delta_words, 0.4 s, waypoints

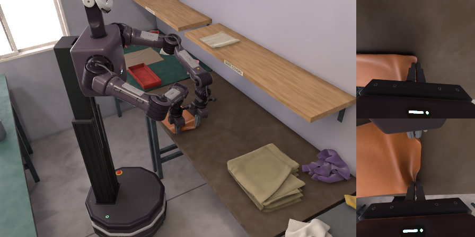R -82 1163 1458, -2 100 9, 44 9 -90, 4. L 27 1152 1501, -19 98 -1, 43 7 -90, 2. Base. Camera 1176, -4 59 80, 100 7 0

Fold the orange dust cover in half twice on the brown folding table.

R left 2 down 2 away 2 tipnear 2 open 1 L right 1 close 2 B500500500
